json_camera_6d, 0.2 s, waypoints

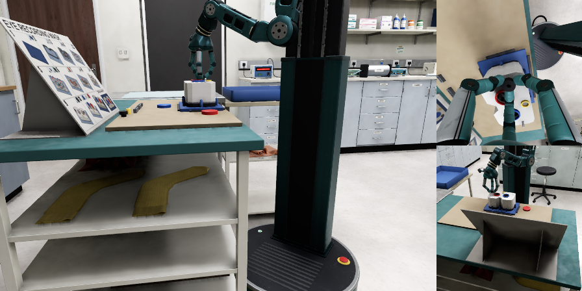R -65 -277 1148, 1 97 25, 79 15 -59, 19, tips 0 -19 152, 15 9 152, -15 8 152. Base. Camera 1014, -1 -97 -26
{"arm": {"position": [-0.065, -0.277, 1.148], "rotation": [0.608, -0.203, 0.768, 0.794, 0.145, -0.590], "gripper": 0.019, "thumb": [0.000, -0.019, 0.152], "index": [0.015, 0.009, 0.152], "middle": [-0.015, 0.008, 0.152]}, "base": [0.000, 0.000, 0.000]}

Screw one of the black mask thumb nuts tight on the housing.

{"arm": {"position": [-0.065, -0.276, 1.149], "rotation": [0.765, -0.167, 0.622, 0.644, 0.187, -0.742], "gripper": 0.004, "thumb": [0.000, -0.009, 0.148], "index": [0.001, 0.001, 0.144], "middle": [-0.002, 0.001, 0.144]}, "base": [0.000, 0.000, 0.000]}
